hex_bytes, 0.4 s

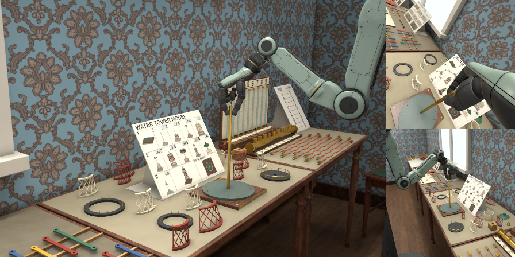R 141 263 1471, -1 100 0, -99 -1 12, 0, tips 19 44 149, 21 69 151, 8 53 76, -13 50 68. Base. Camera 1348, 0 22 98, 100 -1 0

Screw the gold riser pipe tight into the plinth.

7F67FD7FE8007FC989FFC800800800800800800800800800800800800800800800
